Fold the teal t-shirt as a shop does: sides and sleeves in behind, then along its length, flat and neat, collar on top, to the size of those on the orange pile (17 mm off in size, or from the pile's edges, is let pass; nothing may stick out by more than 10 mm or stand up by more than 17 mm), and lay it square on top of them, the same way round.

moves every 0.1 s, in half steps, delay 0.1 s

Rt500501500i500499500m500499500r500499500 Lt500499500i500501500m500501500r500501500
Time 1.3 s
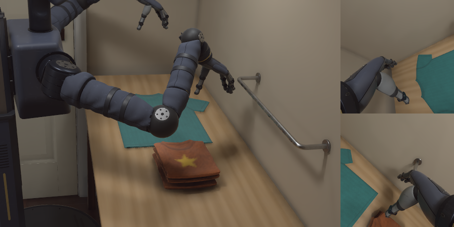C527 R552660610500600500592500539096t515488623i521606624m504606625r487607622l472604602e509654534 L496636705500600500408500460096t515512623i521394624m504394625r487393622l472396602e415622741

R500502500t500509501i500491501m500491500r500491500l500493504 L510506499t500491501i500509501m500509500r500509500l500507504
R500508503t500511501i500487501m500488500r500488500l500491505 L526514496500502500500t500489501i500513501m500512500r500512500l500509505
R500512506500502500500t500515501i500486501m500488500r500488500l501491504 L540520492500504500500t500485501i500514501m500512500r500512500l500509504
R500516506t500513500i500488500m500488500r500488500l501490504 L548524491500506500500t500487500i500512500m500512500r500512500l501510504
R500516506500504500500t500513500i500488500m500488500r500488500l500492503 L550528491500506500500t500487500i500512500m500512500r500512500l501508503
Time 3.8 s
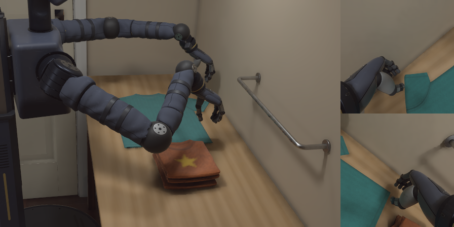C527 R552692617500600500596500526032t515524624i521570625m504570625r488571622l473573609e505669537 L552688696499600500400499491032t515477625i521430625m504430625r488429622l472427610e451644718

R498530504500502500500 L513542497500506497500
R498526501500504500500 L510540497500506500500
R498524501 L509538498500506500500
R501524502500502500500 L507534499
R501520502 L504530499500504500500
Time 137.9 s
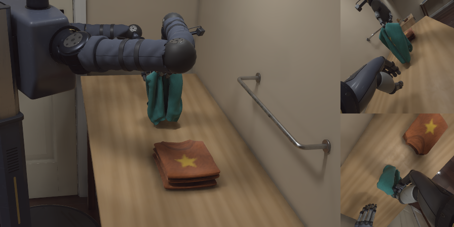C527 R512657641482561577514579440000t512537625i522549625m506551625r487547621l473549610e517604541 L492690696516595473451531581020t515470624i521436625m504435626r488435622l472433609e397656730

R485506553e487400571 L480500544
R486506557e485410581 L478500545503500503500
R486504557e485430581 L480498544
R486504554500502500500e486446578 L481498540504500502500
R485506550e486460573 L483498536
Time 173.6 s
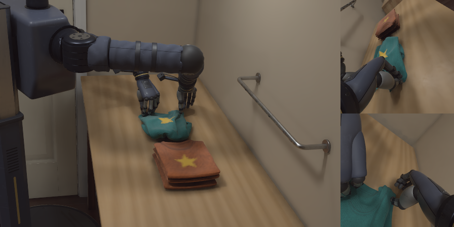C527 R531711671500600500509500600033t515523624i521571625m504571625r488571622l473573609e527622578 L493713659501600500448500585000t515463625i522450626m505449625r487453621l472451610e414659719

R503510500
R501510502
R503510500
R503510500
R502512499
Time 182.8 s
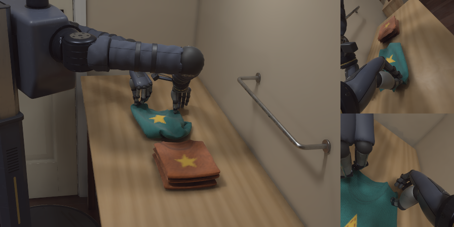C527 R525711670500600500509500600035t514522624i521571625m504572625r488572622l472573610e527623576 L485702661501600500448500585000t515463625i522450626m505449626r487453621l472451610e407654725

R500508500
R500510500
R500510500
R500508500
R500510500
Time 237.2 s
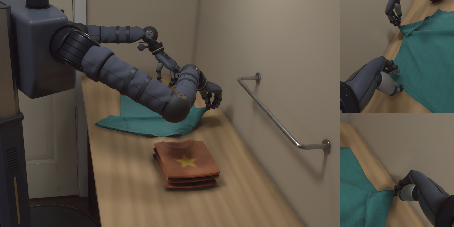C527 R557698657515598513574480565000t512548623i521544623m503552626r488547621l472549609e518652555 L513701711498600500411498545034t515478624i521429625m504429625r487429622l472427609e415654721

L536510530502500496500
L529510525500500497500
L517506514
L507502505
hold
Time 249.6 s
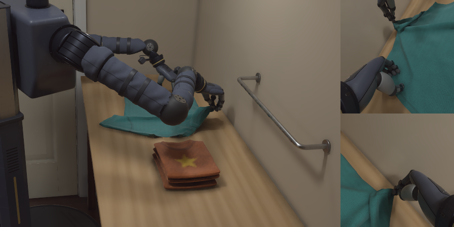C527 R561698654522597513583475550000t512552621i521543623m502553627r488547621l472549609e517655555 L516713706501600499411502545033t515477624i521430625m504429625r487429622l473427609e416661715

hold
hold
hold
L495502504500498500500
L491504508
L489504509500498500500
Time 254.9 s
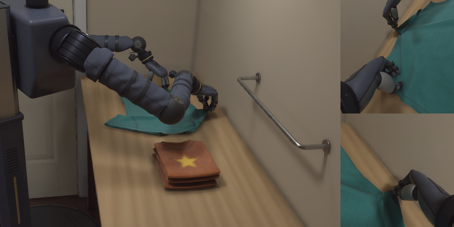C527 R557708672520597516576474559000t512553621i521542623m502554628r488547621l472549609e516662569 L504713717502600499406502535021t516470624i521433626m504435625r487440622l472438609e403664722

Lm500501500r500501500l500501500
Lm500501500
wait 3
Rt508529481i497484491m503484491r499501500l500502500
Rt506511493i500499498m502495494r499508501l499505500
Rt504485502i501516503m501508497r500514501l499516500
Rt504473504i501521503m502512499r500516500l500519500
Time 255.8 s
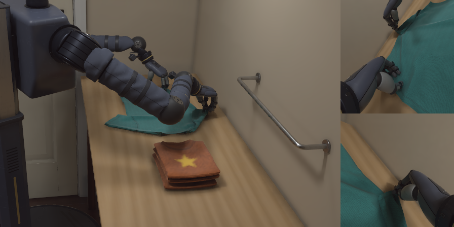C527 R556709673520597516576474560000t511554620i521543623m501554627r487549621l472550609e515663570 L504713717502600499406502535020t516470624i521435626m504436625r487441622l472439609e403664722

Rt503467506i501519503m501511499
Rt505463506i501519503m502511499r500509500
Rt502483502i499509500m501505499r500505500
Rt500499500m501501500l500501500
Rt499506500m500498500
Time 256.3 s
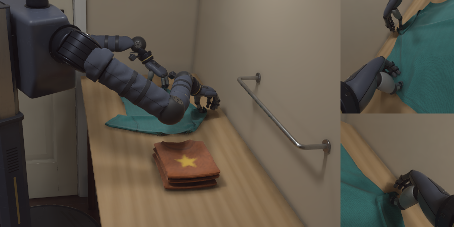C527 R556709673520597516576474560033t516520624i522566625m504569625r487567622l472569609e515663570 L504713717502600499406502535020t516470624i521435626m504436625r487441622l472439609e403664722

hold
hold
hold
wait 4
R501498502
R501490502
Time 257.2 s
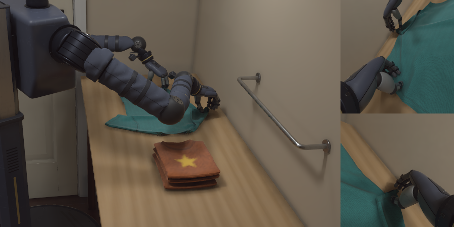C527 R556709673520597516576474560027t515526624i521568625m504567625r487568622l472570609e515663570 L504713717502600499406502535020t516470624i521435626m504436625r487441622l472439609e403664722

R501480502
R504472502
R504470502e510482499
R503470500
R503472500
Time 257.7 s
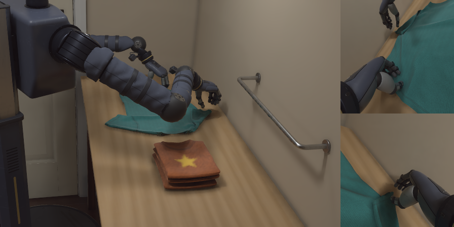C527 R557704673520597516576474560027t515526624i521568625m504567625r487568622l472570609e517660570 L504713717502600499406502535020t516470624i521435626m504436625r487441622l472439609e403664722

R504476502
R503482503
hold
hold
hold
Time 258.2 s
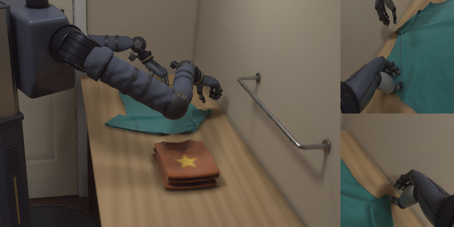C527 R557698673520597516576474560027t515526624i521568625m504567625r487568622l472570609e518658570 L504713717502600499406502535020t516470624i521435626m504436625r487441622l472439609e403664722

hold
hold
hold
R501502502
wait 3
R485498492498498501500
R470496481
R459494474497498503500
R457494471495496504500
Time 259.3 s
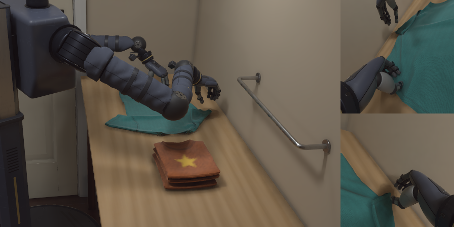C527 R554698671520597516575475561027t515526624i521568625m504567625r487568622l472570609e518658568 L504713717502600499406502535020t516470624i521435626m504436625r487441622l472439609e403664722

R454496471495494504500
R451496468495494504500e500488466
R447496466495494504500e500486466
R446500465494494505500
R446502465495494507500
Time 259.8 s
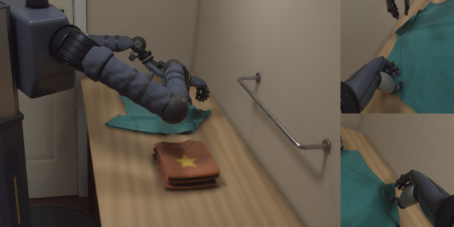C527 R541696663516598513573479565027t515526624i521568625m504567625r487568622l472570609e517656559 L504713717502600499406502535020t515470624i521435626m504436625r487441622l472439609e403664722

R447504466495494507500
R447506466494494505500
R449508465494494505500
R453510467495494504500
R454514468495494507500
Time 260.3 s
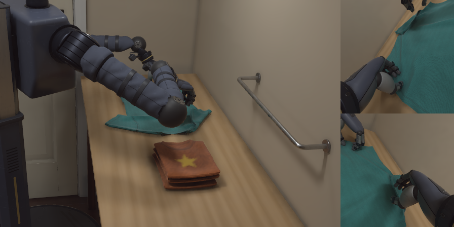C527 R526697653511599509570485570027t515526624i521568625m504567625r487568622l472570609e516654550 L504713717502600499406502535020t516470624i521435626m504436625r487441622l472439609e403664722

R457516471494494505500
R460516471494494505500
R464518473494494505500e496490480
R466522476497494505500
R469522479497494505500
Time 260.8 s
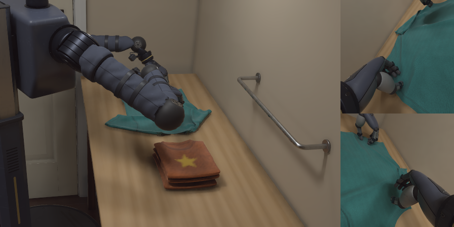C527 R515701644506600505567492574027t515526624i521568625m504567625r487568622l472570609e514653544 L504713717502600499406502535020t515470624i521435626m504436625r487441622l472439609e403664722

R473522481495494504500
R476522484495496504500
R480520486495496504500
R484518487497496503500
R488516489497496503500
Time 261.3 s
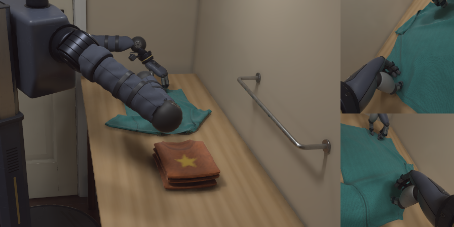C527 R507707639502600502563497577027t515526624i521568625m504567625r487568622l472570609e512653540 L504713717502600499406502535020t515470624i521435626m504436625r487441622l472439609e403663722

R492510494
hold
hold
hold
R501504502
R501508502
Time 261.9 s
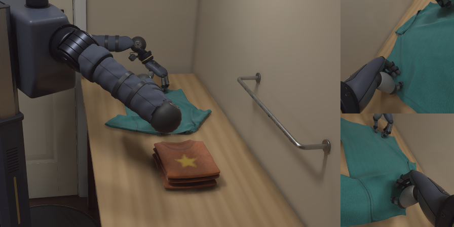C527 R506709637501600501562498578027t515526624i521568625m504567625r487568622l472570609e511653539 L504713717502600499406502535020t515470624i521435626m504436625r487441622l472439609e403663722

R500510500
R500510500
R501510502
R501510502
R501510502
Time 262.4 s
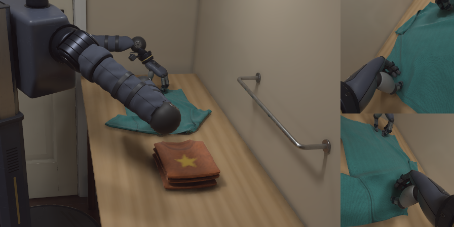C527 R506711637501600501562498578027t515526624i521568625m504567625r487568622l472570609e511654539 L504713717502600499406502535020t515470624i521435626m504436625r487441622l472439609e403663722

R501512502
R498512501t500501500r500497500l500498500
R500500500t500506499i500498500m500499500r500495500l500495500 L501500502500500500500
Rt501510498i500496499m500498499
Rt501511497i500495499m500497499 L501502502
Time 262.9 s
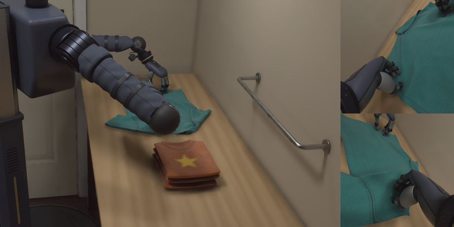C527 R505713637501600501562499578026t515527624i521567625m504567625r487566622l472568609e511655540 L504713717502600499406502535020t515470624i521435626m504436625r487441622l472439609e403663722

Rt501509498i500496499r500498500l500498500 Lm500501500r500501500
Rm500498500
Ri500498500 Lt500499500l500501500
Rm500498500r500498500l500498500
Rt500498501m500499500 Li500501500
Rt499496502i500501501r500498500l500498500
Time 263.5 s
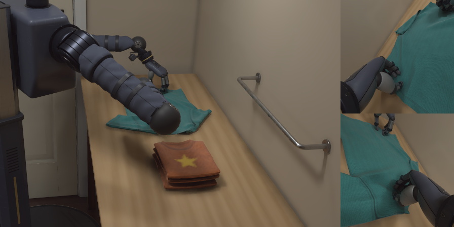C527 R506713637501600501562498578010t516538622i521562624m504564624r487562622l472564609e511655539 L504713717502600499406502535019t515470624i521435626m504437625r487442622l472439609e403663722

Rt499495502m500500501
R499502498r500498500l500498500 L497502500
R495504497 L496504501
R492506497m500499500r500498500l500498500 L493504504
R490508495 L490504503m500501500
R492508494t500498501 L491506502
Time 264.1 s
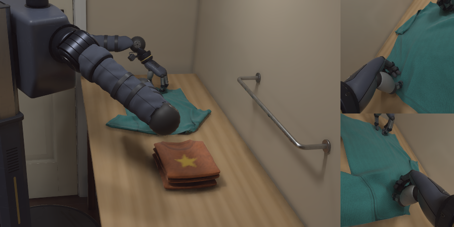C527 R505713637502600501562498578013t515535623i521563625m504563625r487558622l472560609e510655539 L503713717502600499406502535018t515469624i521436626m504437625r487442622l472440609e402664722

R491506492 L493506504
R492506494 L493506504r500501500l500501500
R492508494 L491506502
R492506494r500499500 L490508503
R489506493 L490508503
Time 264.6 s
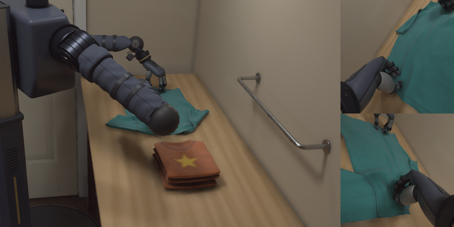C527 R503713636502600502562498578012t515536623i521563625m504563625r487558622l472560609e510655538 L501713718502600499406503535017t515468624i521436626m504438625r487442622l472440609e400664723

R489508493 L490508503
R492506494m500499500l500499500 L490508503
R492506494 L490508503
R492508494 L490508503
R492508494i500499500 L490508503
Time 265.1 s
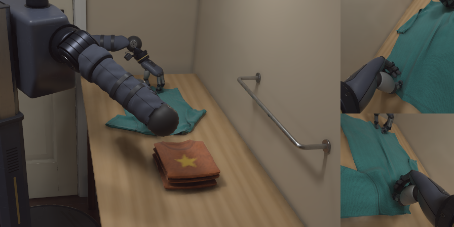C527 R501713634502600502562498578012t515536624i521563625m504562625r487557622l472559609e509655537 L499713718503600499406503535016t515468623i521436626m504438625r487443622l472441609e398664724

R492506494 L490508503
R491506492 L491508505
R491508492 L491508505
R493508495 L491508505
hold
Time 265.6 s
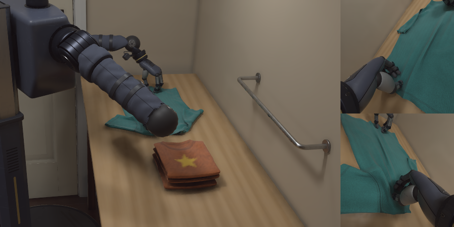C527 R499713633502600502562498578012t515536624i521563625m504562625r487557622l472559609e509655536 L498713719503600499406503535016t516468623i521436626m504438625r487443622l472441609e396664725

hold
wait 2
R499500498e499494498 L498502501e500496500
R499486498e499480498 L498488501e500480500
R499468498m500499500e500464500 L498468501e500464500
R500452500t500498500m500501500r500502500l500502500e500456500 L500450500t500502501m500498500r500497500l500498500e500456500
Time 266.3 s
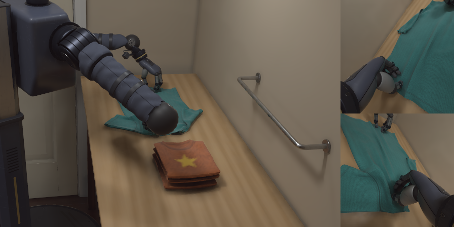C527 R499711633501600501562499578014t515533624i521562625m504562625r487557622l472559609e509653536 L497711720502600499406502535017t515469624i521436626m504438625r487443622l472441609e396663725

R500446500t500493500i500505500m500506500r500510500l500508500e502454499 L499444498t500508501i500493500m500491500r500487500l500490501e501454502
R499508498e497498500 L500506500e500498497
R500530500r500508500l500508500e500526500 Lt500506500r500490500l500490500e500526500
Rl500505500 Ll500494499
hold
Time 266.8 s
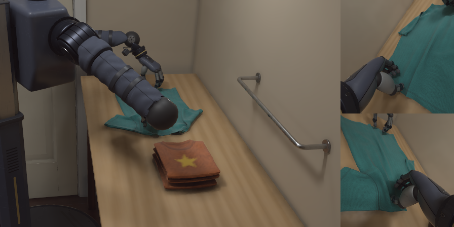C527 R499708633501600501562498578026t515527624i521567625m504567625r487567622l472567609e509649536 L497708720502600499406502535033t515477625i521429626m504429625r487430622l472430610e396659725

Rr500501500
hold
B500500490
B500500473
L502500496 B500500456
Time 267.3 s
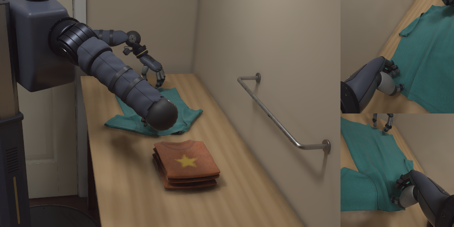C527 R499707631501600501564498577026t515526624i521567625m504568625r487568622l472570609e508649535 L499708718502600498407502537033t515477624i521429626m504429625r487429622l472427609e397659725

R502500496 B500500448
L502500496 B500500451
B500500464
B500500484
R498500504 L497500505
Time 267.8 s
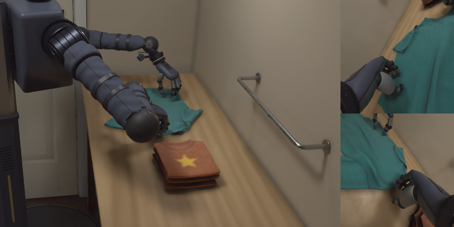C527 R502707613501600501575498566026t515526624i521567625m504568625r487568622l472570609e495649518 L516708699501600499414502551033t515477624i521429626m504429625r487429622l472427609e416659723

hold
hold
hold
hold
R500494500 L500496500
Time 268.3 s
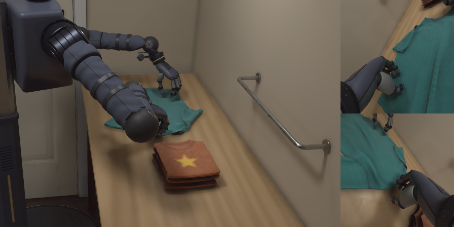C527 R502708614501600501575498566026t515526624i521567625m504568625r487568622l472570609e495649517 L515708700502600498414502551033t515477624i521429626m504429625r487429622l472427609e416659723

R498482501e500482500 L498482501e500482500
R500466500e500464500 L500464500e500464500
R500454500e500456500 L500454500e500454500
R499454498e500456500 L499454498e500456500
R500460500e500458500 L500460500e500458500
